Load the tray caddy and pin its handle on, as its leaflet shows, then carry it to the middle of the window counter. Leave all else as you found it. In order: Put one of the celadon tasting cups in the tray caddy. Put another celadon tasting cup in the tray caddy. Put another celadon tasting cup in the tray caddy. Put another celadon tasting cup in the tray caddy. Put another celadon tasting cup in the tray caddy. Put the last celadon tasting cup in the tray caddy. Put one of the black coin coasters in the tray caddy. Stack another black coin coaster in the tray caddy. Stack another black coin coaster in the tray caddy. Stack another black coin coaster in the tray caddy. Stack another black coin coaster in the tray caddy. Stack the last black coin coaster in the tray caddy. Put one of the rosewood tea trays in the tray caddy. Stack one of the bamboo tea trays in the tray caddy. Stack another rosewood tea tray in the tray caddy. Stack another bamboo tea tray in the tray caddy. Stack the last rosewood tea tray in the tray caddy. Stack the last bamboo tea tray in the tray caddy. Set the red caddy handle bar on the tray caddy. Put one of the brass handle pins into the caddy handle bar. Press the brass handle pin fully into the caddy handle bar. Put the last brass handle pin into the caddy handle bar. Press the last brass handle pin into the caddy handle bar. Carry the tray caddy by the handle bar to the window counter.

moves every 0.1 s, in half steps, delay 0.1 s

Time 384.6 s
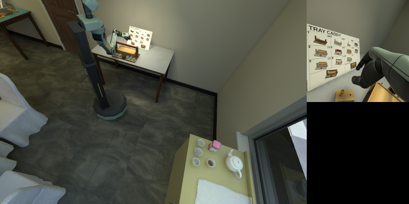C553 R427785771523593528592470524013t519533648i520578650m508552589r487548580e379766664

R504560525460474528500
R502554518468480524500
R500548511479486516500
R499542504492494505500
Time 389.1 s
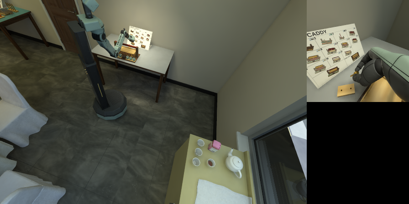C553 R442777755485579559599509512001t519541648i522569650m509554576r487552568e391776644

R534452419542528530500
R531458414539528533500
R526464412538528535500
R522472410536528536500
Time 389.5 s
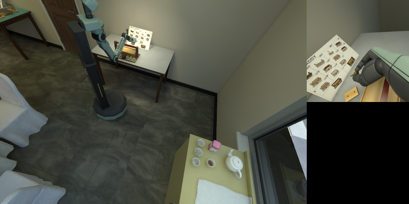C553 R449766738485553584595532497001t519541648i522569650m509554576r487552568e391783629

R518482411534528540500
R514492414531526543500
R511504417529526544500
R510514419526526546500
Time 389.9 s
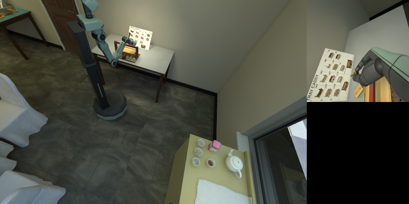C553 R453761719492526596579561490001t519541648i522569650m509554576r487552568e386787615

R507524422525526548500
R505532427523526549500
R505540434520526550500
R505546440518524549500
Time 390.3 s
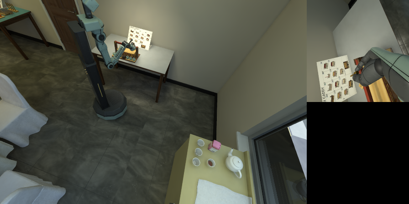C553 R455766702507507600549587491001t519541648i522569650m509554576r487552568e377789603

R503552444516524549500
R502554448514524548500
R505548463512520543500
R509536488510514531500
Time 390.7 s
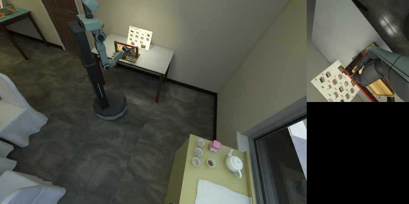C553 R456777689524500597512599497001t519541648i522569650m509554576r487552568e369789598

R510524512506510519500
R511510528
R509502527
R504500512t503512497r500500499
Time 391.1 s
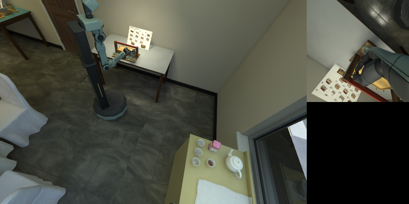C553 R459781692530499595500600501001t519541648i522569650m509554576r487552568e372789600

hold
hold
hold
R504500506500496500500
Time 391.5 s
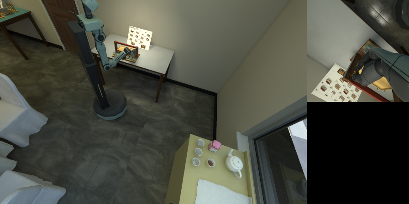C553 R459781693530500595500600500001t520541648i522570650m509554576r487551567e372789600

R507500511502492501500
R508500514502494501500
R506500513500496500500
R504500512
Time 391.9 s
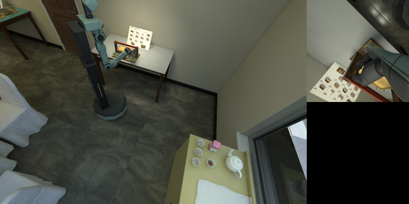C553 R460782696526499597500600501001t520541648i522570650m509554576r487551567e375789602

R503500514
R504500518
R506500524
R508500524
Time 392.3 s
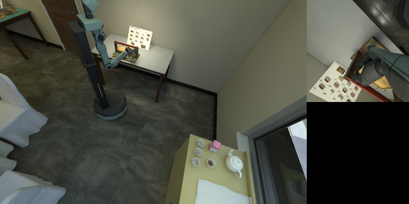C553 R461782699525499597500600501001t520541648i522570650m509554576r487551567e378789603

R508500524
hold
R501498503
hold
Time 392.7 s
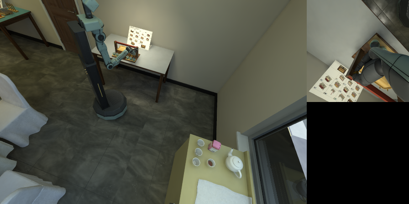C553 R463782703525499597500600501001t520541648i522570650m509554576r487551567e380788605

hold
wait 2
Rt501506498i501494498
Rt500499500i500499500
Ri500501500
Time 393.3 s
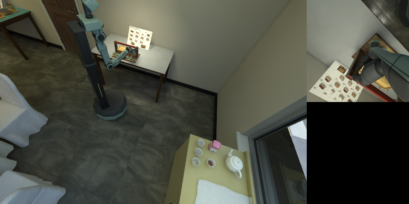C553 R463781703525499597500600501002t520541648i522570650m509554576r487551567e380788605

hold
Rt500499500i500501500
Ri500501500
Rt500496500i499503500
